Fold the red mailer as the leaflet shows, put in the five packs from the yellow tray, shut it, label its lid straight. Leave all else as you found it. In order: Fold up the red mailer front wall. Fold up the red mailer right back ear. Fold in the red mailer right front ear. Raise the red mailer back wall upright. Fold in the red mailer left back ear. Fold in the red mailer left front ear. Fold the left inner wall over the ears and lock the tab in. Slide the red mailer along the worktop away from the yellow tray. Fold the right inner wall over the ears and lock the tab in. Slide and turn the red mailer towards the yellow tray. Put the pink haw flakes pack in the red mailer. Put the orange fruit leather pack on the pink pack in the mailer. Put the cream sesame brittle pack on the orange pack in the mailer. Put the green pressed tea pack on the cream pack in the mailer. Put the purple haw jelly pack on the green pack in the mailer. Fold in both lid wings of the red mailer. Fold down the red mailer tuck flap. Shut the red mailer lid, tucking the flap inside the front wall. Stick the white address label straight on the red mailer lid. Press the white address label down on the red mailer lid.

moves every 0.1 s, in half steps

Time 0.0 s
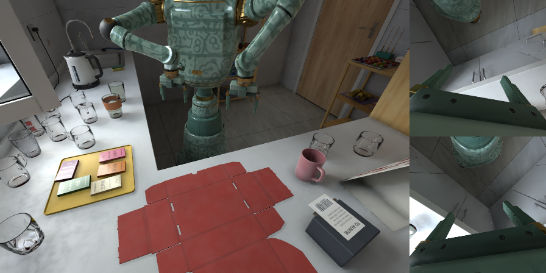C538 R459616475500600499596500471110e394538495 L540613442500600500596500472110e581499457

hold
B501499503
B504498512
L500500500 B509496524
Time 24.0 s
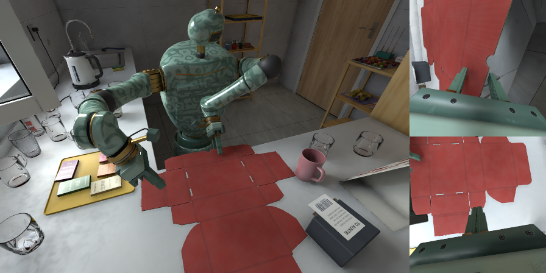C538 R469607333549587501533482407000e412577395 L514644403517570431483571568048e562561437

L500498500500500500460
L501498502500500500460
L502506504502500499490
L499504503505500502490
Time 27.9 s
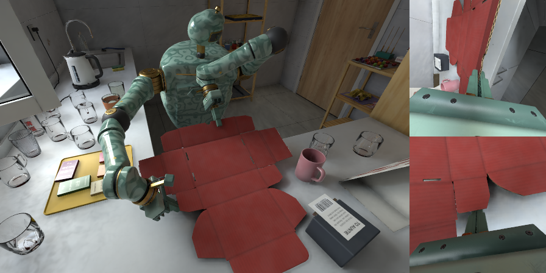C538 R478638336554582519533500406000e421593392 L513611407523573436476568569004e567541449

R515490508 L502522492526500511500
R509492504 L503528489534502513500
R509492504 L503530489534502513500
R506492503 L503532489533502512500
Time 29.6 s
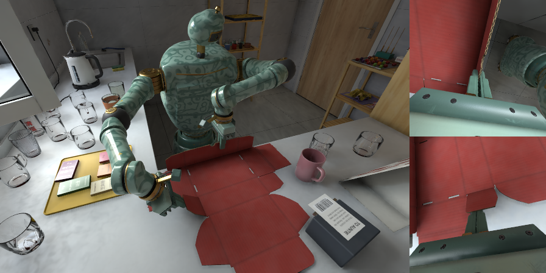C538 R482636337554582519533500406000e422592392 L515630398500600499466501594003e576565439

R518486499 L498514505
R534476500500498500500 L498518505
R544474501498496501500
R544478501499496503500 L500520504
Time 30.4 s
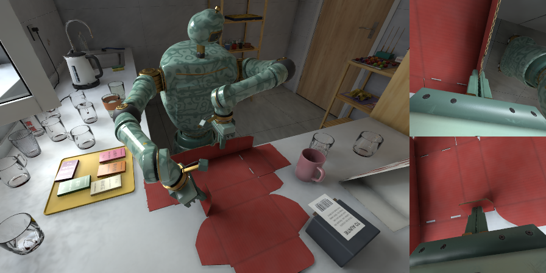C538 R498631340548586518536499407000e433588391 L515630398500600498466502594002e576565439

R542518514494500514500
R540522515494500514500
R538522516494500514500
R535522515494500514500
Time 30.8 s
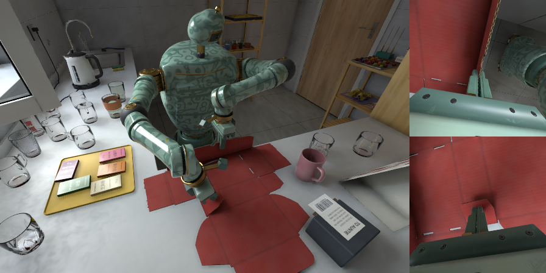C538 R506635343538592514536500407000e439588391 L515630398500600498466502594002e576565439

R523514508496500509500
R508506502
hold
hold
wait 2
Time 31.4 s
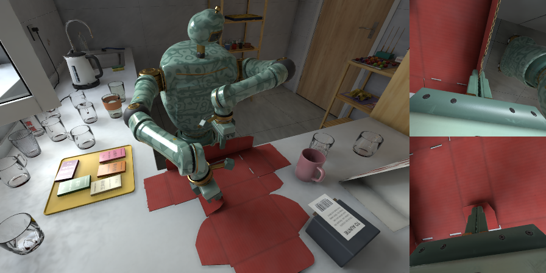C538 R508636344535593513536499407000e441588391 L515630398500600498466502594002e576565439

R501502497
R501504497
hold
hold
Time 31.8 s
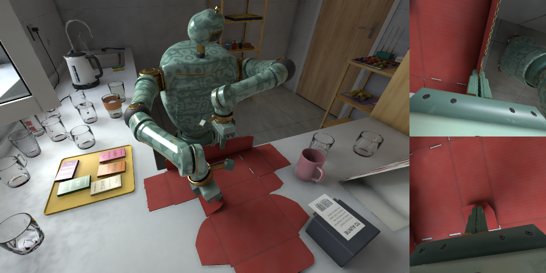C538 R508637344535593513536499407000e442588391 L515630398500600498466502594002e576565439

R499500498
R494494497
R469468489502500499500
R441440484501500497500
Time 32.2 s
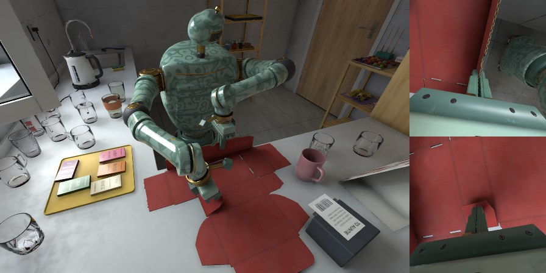C538 R506634343535593513536500407000e440587391 L515630398500600498466502594002e576565439

R425432499501500497500
R421440526
R427458558
R433472579501500502500
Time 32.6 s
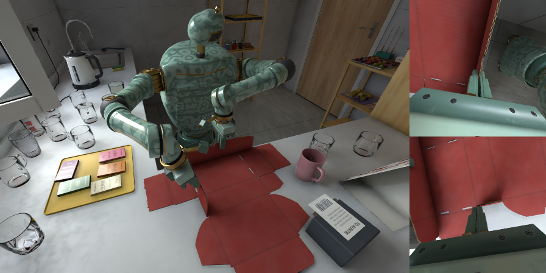C538 R490622348537592513536499407000e421581392 L515630398500600498466502594002e576565439

R436480589500500504500
R437480590
R436482593500498504500
R438482592500498504500
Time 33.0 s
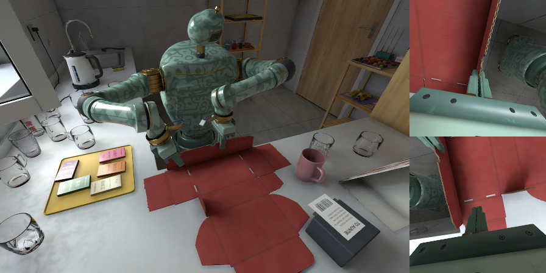C538 R477618367535593512536498407000e399581400 L515630398500600498466502594002e576565439

R436482593
R440490587502500504500
R456526562502500504500
R475564538
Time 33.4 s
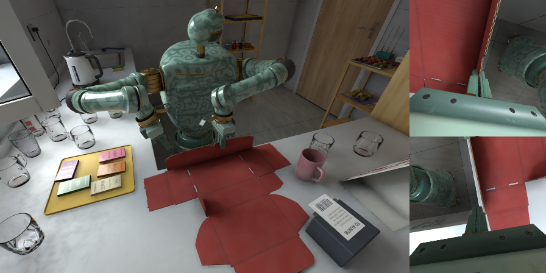C538 R465617384533594511536498407000e385582410 L515630398500600498466502594002e576565439

R490586515
R500584500
R507554478
R514520458
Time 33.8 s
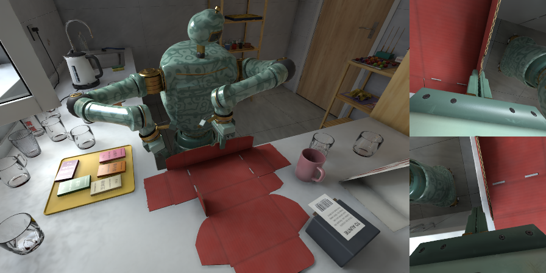C538 R464633384532594512536499407000e383588411 L515630398500600498466502594002e576565439

R518502449
R521500450
R530500454
R539500463501500497500
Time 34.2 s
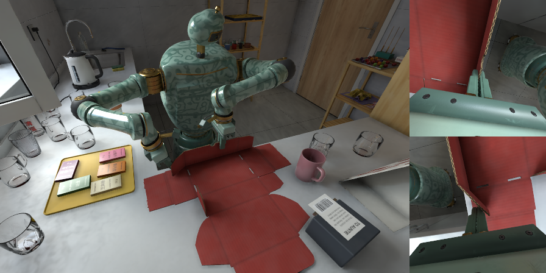C538 R469633374532594512536500407000e390588405 L515630398500600498466502594002e576565439

R549500474502500492500
R554500482504500486500
R557500497507500480500
R557500513509502475500
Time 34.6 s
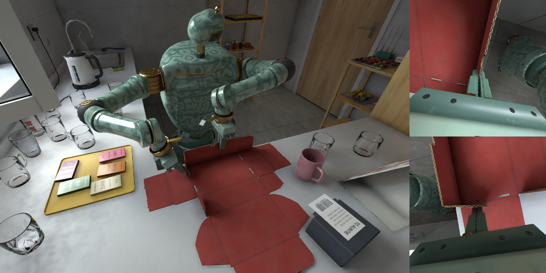C538 R480633371540590516537500407000e398590401 L515630398500600498466502594002e576565439

R553502526510502472500
R547500536510500472500
R536500546511500474500
R526500548510500476500
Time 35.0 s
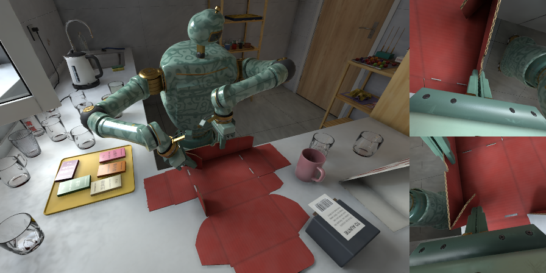C538 R489633378557579522536500407000e396597402 L515630398500600498466502594002e576565439

R514500531506500486500
R501498506
R481482478496500509500
R463464456492500523500
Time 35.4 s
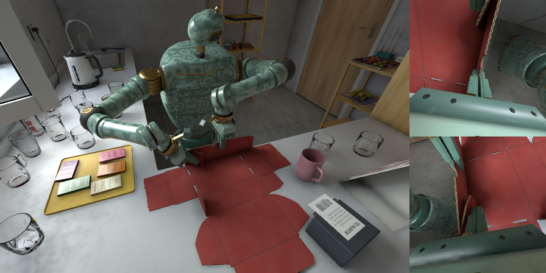C538 R490632380560577522536499407000e395597403 L515630398500600498466502594002e576565439

R460452447488500529500
R464446445489498531500
R471440445487498532500
R478440451488500529500
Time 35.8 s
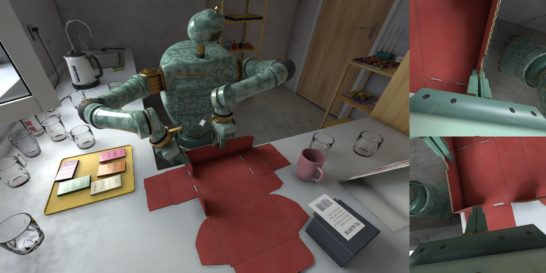C538 R482621369543589516536500407000e400586399 L515630398500600498466502594002e576565439

R488460470493500520500
R495484487
hold
hold
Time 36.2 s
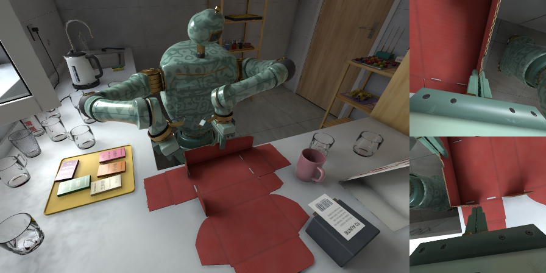C538 R480615365535593514536500407000e404581398 L515630398500600498466502594002e576565439

hold
R521502464491502512540 L500518504
R541504428481502524540 L499516503
R549504414475502529540 L502516504
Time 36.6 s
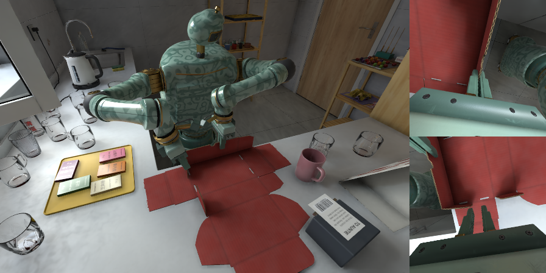C538 R484616358527596508536497407033e412577395 L515630398500600498466501594002e576565439

R547504414475502529540
R544510417477502528540
R541520424480502527518
R526540452493502520500
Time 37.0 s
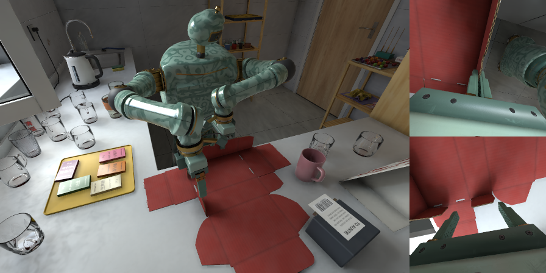C538 R493618341507599493536491407090e436572392 L516630398500600499466501594002e576565439

R510558481504500512500
R501568497510500506500
R498564501510500506500
R499540503506500503500
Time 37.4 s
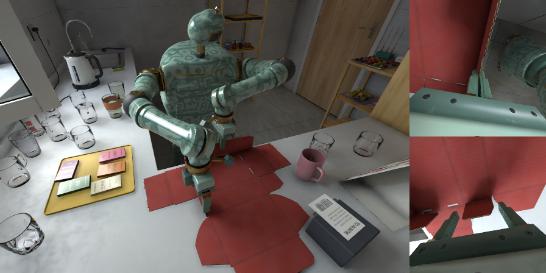C538 R494631339500600499536499407090e444578392 L516630398500600499466501594002e576565439

hold
hold
hold
hold
L500508504
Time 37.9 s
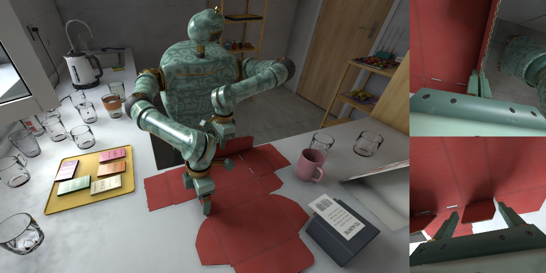C538 R494632339500600499536499407090e445579392 L516630398500600499466501594002e576566439

R499500498 L497502504
R489500501 L489500506
R477498503 L479500507
R471498504 L472500506
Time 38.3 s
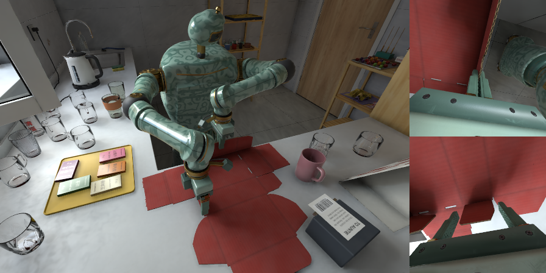C538 R492632339500600499537499407090e442579391 L514630399499600499466500594002e574565439

R472500503 L472502506
R484500504 L484508504502502499500
R492500502 L495516503
hold
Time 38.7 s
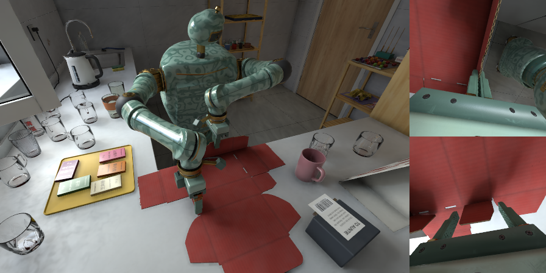C538 R488632340500600499536499407090e437578391 L510630399500600499467501594002e572566438

hold
hold
hold
hold
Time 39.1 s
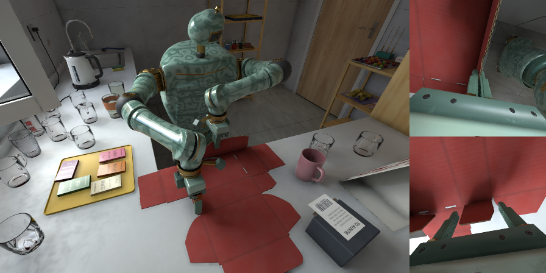C538 R488632340500600499536499407090e438579391 L510630399500600499467501594002e572566438

R493494517500504500500
R488488533500506500500 L502518499
R485478535
R487472532
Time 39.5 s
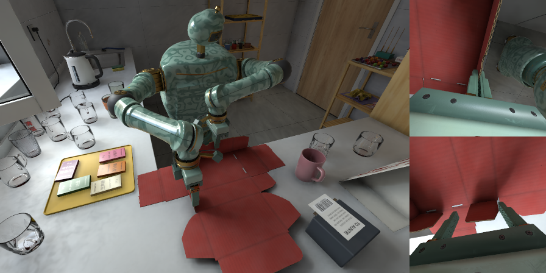C538 R486629345500600498534498406091e431577392 L510630400499600500468500595002e572566438

R488472529
R487476532
R487478534
R487482539
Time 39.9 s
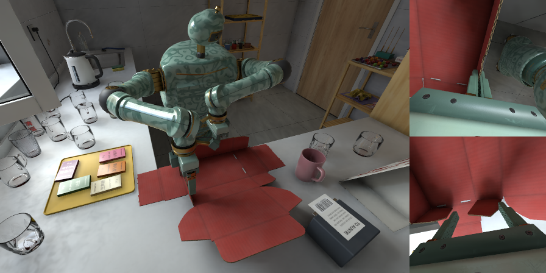C538 R484623351501600497534497406091e425573393 L510630400499600500469499595002e571566437

R485488540
R485492540
R485496540
R485500540
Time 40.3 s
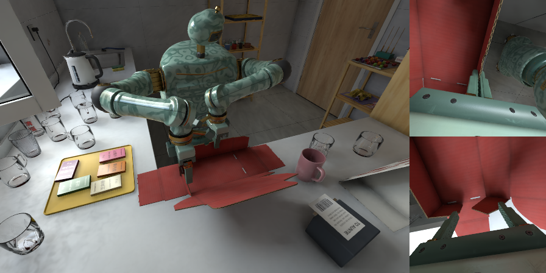C538 R481620359501600497534497406090e419572394 L510630400499600500469500595002e571566437

R484506538
R486510537
R485516535
R487520534
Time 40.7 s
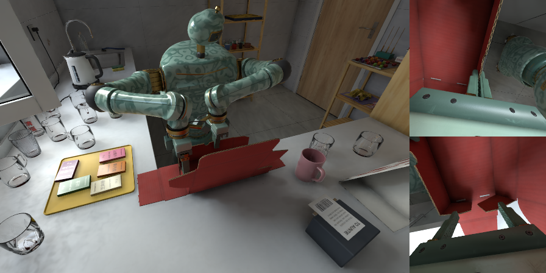C538 R479621366501600497534497406090e413572396 L510630400499600500469500595002e571566437

R491526525
R496530514
R498528505
hold
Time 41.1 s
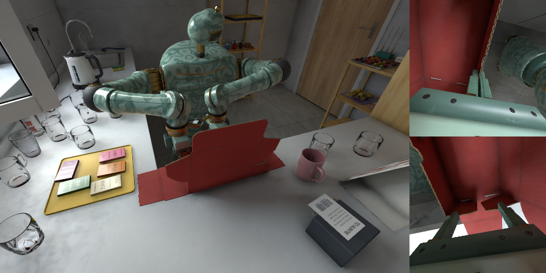C538 R478622370501600496534496406089e410573396 L510630400500600499469501595002e571566437

hold
hold
R504526516 L505510513
R507528535508498502500 L507504530502496499500
R508526548 L508502545
